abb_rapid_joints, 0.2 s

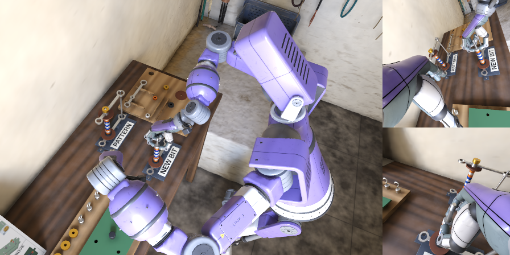R joints 113 18 -105 118 40 -71 123, 442 100 137, 1 37 -93, 100 -3 0, 7, tips 18 30 107, 18 61 109, 6 44 68, -10 42 59. L joints 84 68 -39 92 105 -88 -40, 479 326 266, 0 0 -100, -47 88 0, 96, tips 15 12 123, 21 -106 124, 4 -106 125, -13 -107 122. Torso joints 466. Base. Camera 214 745 1156, 11 -61 -78, -93 -34 13
T_ROB_R: MoveAbsJ [113.0,18.2,-105.4,118.4,40.0,-70.5,123.0], vmax, fine, tool0;
T_ROB_R: g_MoveTo 7.4;
T_ROB_R: Set_thumb [18.1,30.3,106.6];
T_ROB_R: Set_index [17.8,61.2,108.7];
T_ROB_R: Set_middle [6.2,44.2,67.6];
T_ROB_R: Set_ring [-9.8,42.0,59.4];
T_ROB_L: MoveAbsJ [84.5,67.8,-39.0,91.7,104.8,-87.5,-39.5], vmax, fine, tool0;
T_ROB_L: g_MoveTo 96.0;
T_ROB_L: Set_thumb [15.1,12.0,123.1];
T_ROB_L: Set_index [21.1,-105.7,124.2];
T_ROB_L: Set_middle [4.0,-106.2,125.3];
T_ROB_L: Set_ring [-12.5,-106.9,121.5];
Set_torso [466.4];
Set_base [0.0,0.0,0.0];

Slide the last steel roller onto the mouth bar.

T_ROB_R: MoveAbsJ [113.8,18.3,-104.6,118.7,41.2,-70.9,122.6], vmax, fine, tool0;
T_ROB_R: g_MoveTo 10.1;
T_ROB_R: Set_thumb [18.1,28.4,106.5];
T_ROB_R: Set_index [17.8,63.8,108.6];
T_ROB_R: Set_middle [6.1,44.3,67.8];
T_ROB_R: Set_ring [-9.8,41.9,59.5];
